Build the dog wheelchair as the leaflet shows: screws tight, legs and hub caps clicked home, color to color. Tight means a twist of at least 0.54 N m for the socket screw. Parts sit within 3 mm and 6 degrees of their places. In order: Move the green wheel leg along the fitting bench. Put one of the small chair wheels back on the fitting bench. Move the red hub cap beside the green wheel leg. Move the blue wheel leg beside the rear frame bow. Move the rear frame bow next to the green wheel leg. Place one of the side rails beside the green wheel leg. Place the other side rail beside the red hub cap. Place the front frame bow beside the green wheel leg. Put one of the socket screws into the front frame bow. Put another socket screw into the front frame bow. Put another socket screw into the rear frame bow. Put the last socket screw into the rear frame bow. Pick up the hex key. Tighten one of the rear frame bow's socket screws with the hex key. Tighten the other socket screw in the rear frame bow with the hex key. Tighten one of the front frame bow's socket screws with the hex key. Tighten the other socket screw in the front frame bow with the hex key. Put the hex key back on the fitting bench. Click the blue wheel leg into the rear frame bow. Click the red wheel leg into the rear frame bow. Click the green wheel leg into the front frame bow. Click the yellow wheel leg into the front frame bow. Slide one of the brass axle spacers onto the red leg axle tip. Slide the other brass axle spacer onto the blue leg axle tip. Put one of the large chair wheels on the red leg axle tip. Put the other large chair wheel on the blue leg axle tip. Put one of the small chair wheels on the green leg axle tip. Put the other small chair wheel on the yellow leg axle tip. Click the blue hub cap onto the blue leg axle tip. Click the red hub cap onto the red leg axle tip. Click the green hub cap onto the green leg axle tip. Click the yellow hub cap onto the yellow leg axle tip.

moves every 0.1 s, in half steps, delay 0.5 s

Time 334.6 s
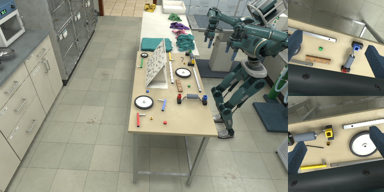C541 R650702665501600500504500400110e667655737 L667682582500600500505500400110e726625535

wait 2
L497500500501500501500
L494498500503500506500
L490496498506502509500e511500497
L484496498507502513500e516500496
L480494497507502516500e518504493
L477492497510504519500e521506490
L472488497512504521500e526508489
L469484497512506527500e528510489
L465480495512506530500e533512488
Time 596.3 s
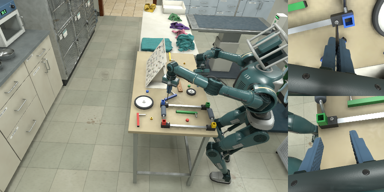C541 R620730539505577436400502495049e656704632 L554731526500600499412501547004e606671473

R518518432513506502500
R512512455508504500500
R506506477
R502502493501500501503
hold
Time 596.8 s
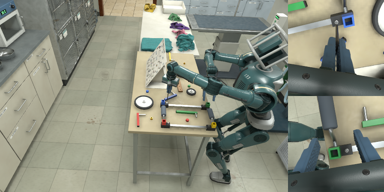C541 R629739508501589454400502502060e640698607 L554731526500600499412501547004e606671473

R501500501500500500500
hold
hold
R500518492
R499536482
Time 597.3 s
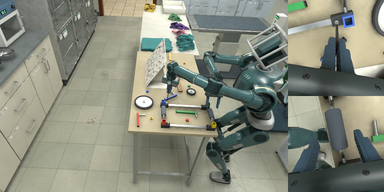C541 R631741502499591458400501504063e637696600 L554731526500600499412500547004e606671473

R499544479
R499540482
R499538484
R499534484
R500532486
R499526487
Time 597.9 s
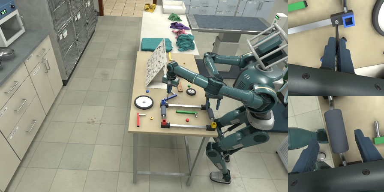C541 R631746500499591458400501504063e637699597 L554731526500600499412500547004e606671473

R500516492
hold
hold
R500500500500500500460
R500500500500500500460
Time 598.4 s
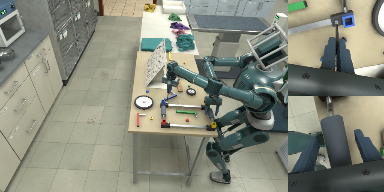C541 R630755496499591458400501504063e637704593 L554731526500600499412500547004e606671473

R500500500500500500460
R500498500500500500460
R500498500500500500460
R500500500500500500464
hold
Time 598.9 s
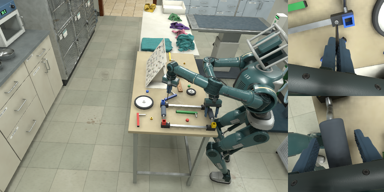C541 R630756495499591458400501504048e637705593 L554731526500600499412500547004e606671473

hold
L500508500500498500500
L500516500
L501520499
L501516499499498501500
L500514500
L500512500
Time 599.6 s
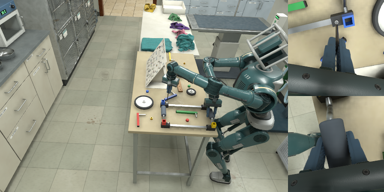C541 R630756495499591458400501504035e637705593 L554731526500600499412500547004e606671473

L500510500
L500510500
L500508500
hold
L500502500
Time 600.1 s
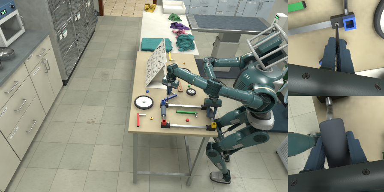C541 R630756495499591458400501504035e637705593 L554736526499600498411500545004e606673472

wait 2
L501502499500528500500
L503502497500560500500
L503502494500588500500
L504500493500606500500
L503500492500614500500
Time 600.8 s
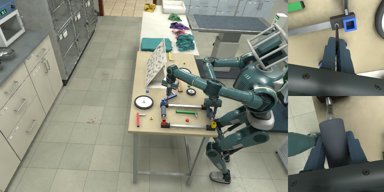C541 R630756495499591458400501504035e637705593 L554737526499600498411500545004e605673472

L500500492500614500500
L500500492500614500500
L497500491499616501500
L496500493499616501500e500502494
L494500494500614500500
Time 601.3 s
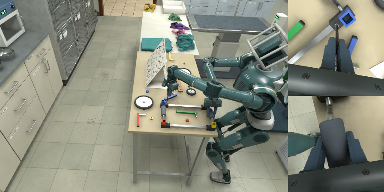C541 R630756495499591458400501504035e637705593 L555737525499600499473500596004e605675469

L494500494500614500500
L493500496500616500500
L492500497500616500500
L492500500500614500500
L493500501500614500500
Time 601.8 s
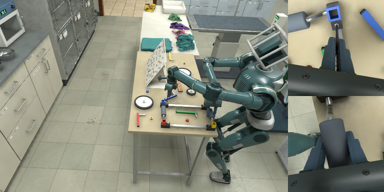C541 R630756495499591458400501504035e637704593 L555737523500600500571500571004e605677467

L493500504501616501500
L494500506501616501500
L494500506500616500500
L496500507500614500500
L497500508500614500500e500502514
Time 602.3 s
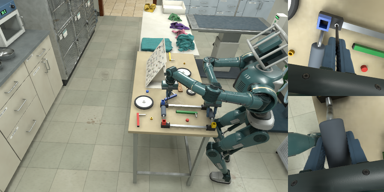C541 R630756495499591458400501504035e637704593 L553737522501600500596499471004e604680468

L500500508500606500500e501500510
L501500507500590500500
L501496504500550500500
L500492500501510499500
L499488499501490499500
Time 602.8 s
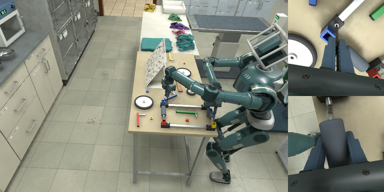C541 R630756495499591458400501504035e637704593 L551737524501600499531499405004e604682471

L499488499500480500500
L500492497500460500500
L500498497500440500500
L500500494500416500500
L502500493500396500500
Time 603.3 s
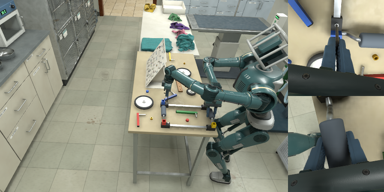C541 R630756495499591458400501504035e637704593 L552736525501600499482499402004e604682472

L504500493500388500500
L507502493500388500500e500486489
L506500494500386500500
L507498496500384500500
L509500497500386500500
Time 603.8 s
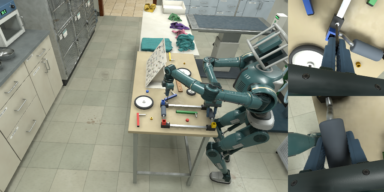C541 R630756495499591458400501504035e637704593 L551735524501600500536499407004e604681470

L508500500500386500500
L507500502500388500500
L506500503500388500500
L507500504500386500500
L506500506500386500500
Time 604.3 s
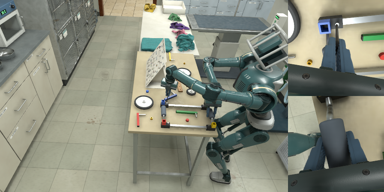C541 R630756495499591458400501504035e637704593 L553735522500600500599500486004e604678467

L504500507500388500500e503486509
L503500509500386500500e504484510
L500498508500386500500
L498500507500386500500
L498500507500386500500
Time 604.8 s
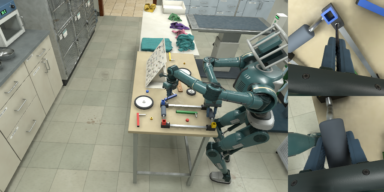C541 R630756495499591458400501504035e637704593 L555735523499600499552501585004e605676467

L496500507500386500500
L494500506500388500500
L494500506500386500500
L494498503500386500500
L493500501500388500500
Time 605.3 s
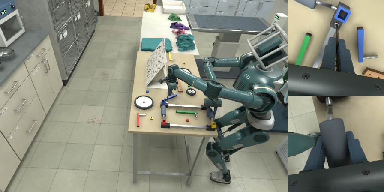C541 R630756495499591458400501504035e637704593 L555735525499600499451501587004e605673470

L492502500500396500500e504492513
L493504498500412500500
L496502499500446500500
hold
hold
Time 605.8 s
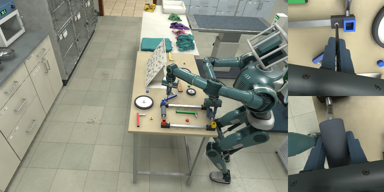C541 R630756495499591458400501504035e637704593 L554735526500600498400500500004e606672474

hold
L501502501
L501504501
L501506501
L500508500500506500500
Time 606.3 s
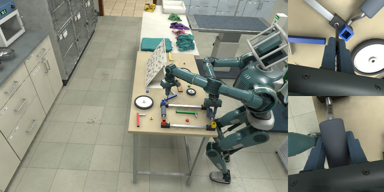C541 R630756495499591458400501504035e637704593 L552735526501600498409500459004e606671475

L501508499500530500500
L504506501500558500500
L507502502500584500500
L508502500500604500500
L509502497501614499500
L507502496501616499500
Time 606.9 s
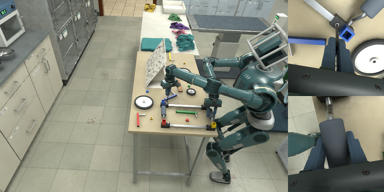C541 R630756495499591458400501504035e637704593 L553737526500600498407500463004e606672475

L506502494500616500500
L506502494500614500500
L503502492500614500500
L503502492500616500500e499502487
L500502492500616500500
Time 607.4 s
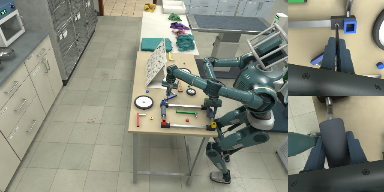C541 R630756495499591458400501504035e637704593 L555737526500600499413500549004e605674471

L499502493500616500500
L496502493500614500500
L494502494500614500500
L493500496500616500500
L493500496500616500500
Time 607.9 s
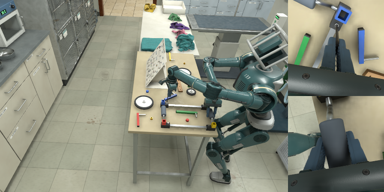C541 R630756495499591458400501504035e637704593 L556737524499600500513501599004e605675467

L492502497500616500500
L492502500501616501500
L491500503501614501500
L491500503500616500500
L493500507500616500500e500500517
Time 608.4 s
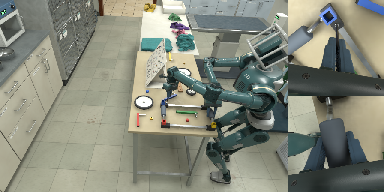C541 R630756495499591458400501504035e637704593 L555737522500600500589500546004e604679466

L494502506501616501500
L496502507501614501500
L497502508500614500500
L500502508500606500500
L500500506500590500500
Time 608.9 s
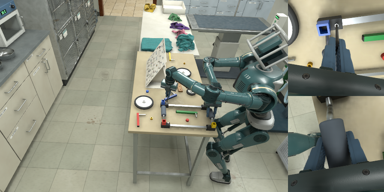C541 R630756495499591458400501504035e637704593 L552737523501600500582499443004e604681469

L501496504500552500500
L500492500500512500500
L500488500500490500500
L499486499500478500500
L499490499500460500500
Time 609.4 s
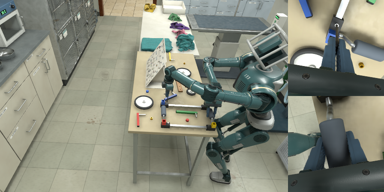C541 R630756495499591458400501504035e637705593 L552737525501600499486499401004e604682472

L499498496500440500500
L502502493500416500500
L503500492500396500500
L504500493500388500500
L506500494500386500500e503488486
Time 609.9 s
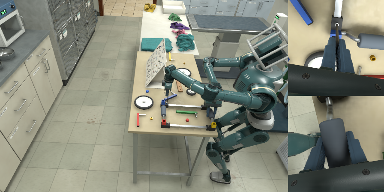C541 R630756495499591458400501504035e637705593 L552735525501600499491499400004e604681472

L507500496501388501500e503486483
L507500496501386501500e502486487
L507500499501386499500e502490493
L507500499501386499500
L507500502500386500500
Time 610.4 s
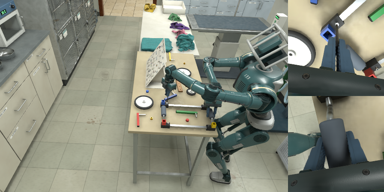C541 R630756495499591458400501504035e637704593 L552735523501600500578499437004e604680469

L508500503500386500500
L508500506500388500500
L506500506500386500500
L504498507501386499500
L503498509501386499500
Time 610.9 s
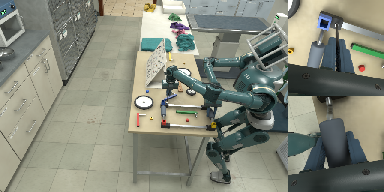C541 R630756495499591458400501504035e637704593 L554735522500600500596500528004e605677466

L500500508499388499500
L498502507499386499500
L497500506500386500500e504486513
L497500506500388500500
L496498507500386500500
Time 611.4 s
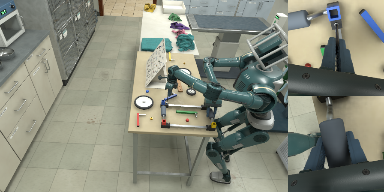C541 R630756495499591458400501504035e637704593 L556735524499600500523500597004e605675467

L494500506500386500500
L491500503500388500500
L490500501500390500500
L493502501500396500500
L494502500500410500500
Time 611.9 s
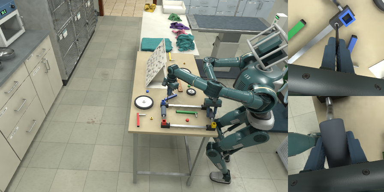C541 R630756495499591458400501504035e637705593 L555735526500600499427500568004e606672472

L496502499500446500500
L499500499500482500500
hold
hold
L500502500
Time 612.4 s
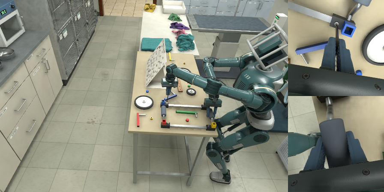C541 R630756495499591458400501504035e637705593 L553735526500600498403500474004e606672475

L501504499
L501508499
L500508500500504500500
L501506501500528500500
L504504501500558500500
L506502500500586500500
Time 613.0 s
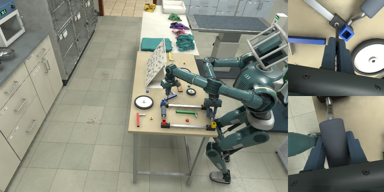C541 R630756495499591458400501504035e637705593 L553736526500600498409500459004e606672475

L508502500500606500500
L509502497500612500500
L507502496500616500500e499502487
L506502494500616500500e497502489
L504502493500614500500e497504486
